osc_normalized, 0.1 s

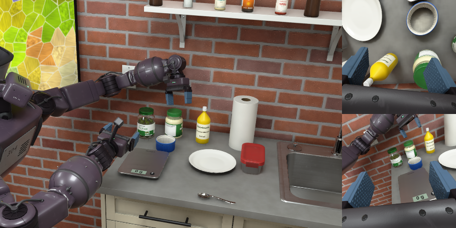R 588 77 236, 12 99 5, 98 -10 -16, 94. L 702 518 207, 18 -37 -91, -85 41 -33, 94. Camera 995 -1098 832, -18 90 -39, 98 21 4

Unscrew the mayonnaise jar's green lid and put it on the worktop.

[0.006, 0.080, -0.022, -0.018, -0.033, 0.009, -1.00, -0.022, 0.056, -0.013, 0.093, -0.002, -0.059, -1.00]
